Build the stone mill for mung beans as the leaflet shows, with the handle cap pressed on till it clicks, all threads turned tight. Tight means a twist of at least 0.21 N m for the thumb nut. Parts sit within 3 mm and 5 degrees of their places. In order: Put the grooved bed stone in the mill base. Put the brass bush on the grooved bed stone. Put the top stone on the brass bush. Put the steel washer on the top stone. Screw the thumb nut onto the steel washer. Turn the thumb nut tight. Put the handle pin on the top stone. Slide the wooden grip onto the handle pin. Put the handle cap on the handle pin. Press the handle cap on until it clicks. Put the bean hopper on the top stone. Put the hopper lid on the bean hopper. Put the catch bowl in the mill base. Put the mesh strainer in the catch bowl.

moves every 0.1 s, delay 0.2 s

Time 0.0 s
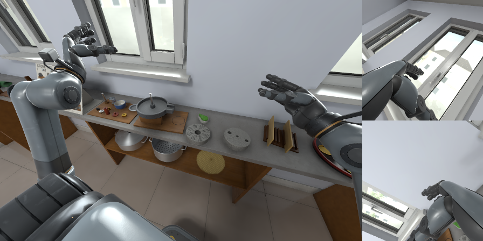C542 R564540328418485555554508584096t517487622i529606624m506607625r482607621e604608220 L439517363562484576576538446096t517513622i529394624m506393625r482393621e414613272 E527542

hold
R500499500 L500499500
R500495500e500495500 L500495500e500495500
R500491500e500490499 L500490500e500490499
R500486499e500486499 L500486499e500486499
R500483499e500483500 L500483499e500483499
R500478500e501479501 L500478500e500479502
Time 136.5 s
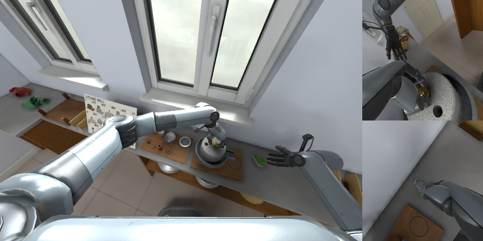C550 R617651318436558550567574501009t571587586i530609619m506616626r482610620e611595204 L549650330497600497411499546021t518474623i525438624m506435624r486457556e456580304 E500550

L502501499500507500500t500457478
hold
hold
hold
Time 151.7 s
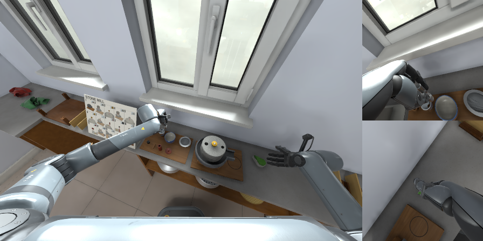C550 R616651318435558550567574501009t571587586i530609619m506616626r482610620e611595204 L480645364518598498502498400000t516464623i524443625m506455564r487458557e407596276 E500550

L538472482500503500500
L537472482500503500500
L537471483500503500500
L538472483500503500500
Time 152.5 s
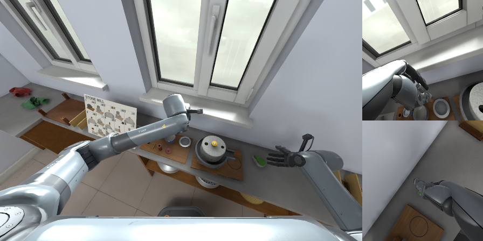C550 R616651318435558550567574501009t571587586i530609619m506616626r482610620e611595204 L514620349518598496493497400000t516464623i524443625m506455564r487458557e422595288 E500550

L544498480500503500500e533501509
L544507479500503500500e533502506
L543516480500503500500
L541521482500503500500
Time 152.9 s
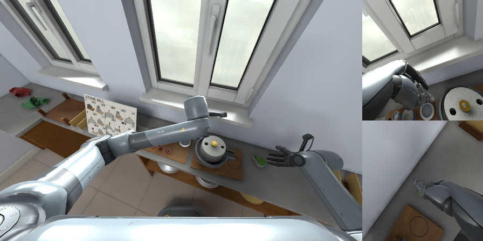C550 R616651318435558550567574501009t571587586i530609619m506616626r482610620e611595204 L533617340518598495489497401000t517465623i524443624m506455564r486457557e435595293 E500550

L538524482500503499500
L536524483500503499500
L530524486
L522522489500501500500
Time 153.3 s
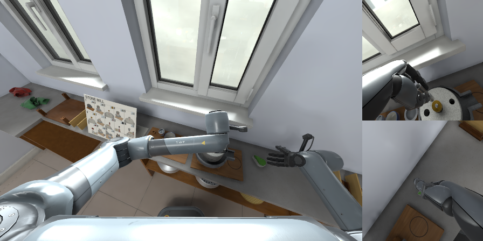C550 R616651318435558550567574501009t571587586i530609619m506616626r482610620e611595204 L551627331518598494484497401000t517465623i524443624m506455564r486457557e449597293 E500550

L511518494
L503514498500501499500e501501498
L499508500e498500500
Le499500501
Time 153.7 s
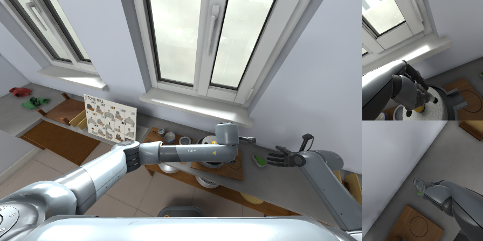C550 R616651318435558550567574501009t571587586i530609619m506616626r482610620e610595204 L559636328517598494483497402000t517465623i524443624m506455564r486457557e457599291 E500550

hold
hold
hold
L501501500
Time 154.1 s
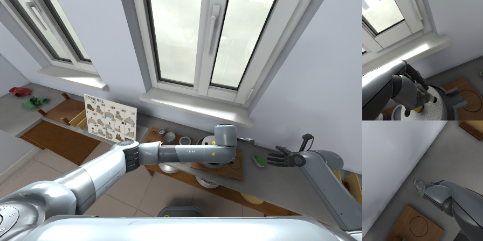C550 R616651318435558550567574501009t571587586i530609619m506616626r482610620e611595204 L559637328518598494482497402000t517465623i524443624m506455564r486457557e457599291 E500550

L502503500
L502503499501500501500
L502504499
L502504499500500501500
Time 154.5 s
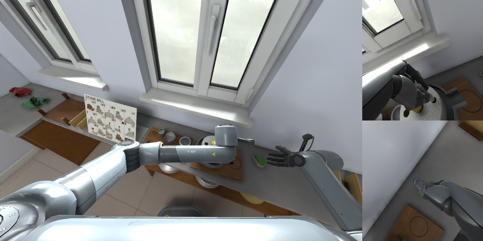C550 R616651318435558550567574501009t571587586i530609619m506616626r482610620e611595204 L560638328518598494482497402000t517465623i524443624m506455564r486457557e457599291 E500550

L502505499
L501505500
L500505500
L499505500
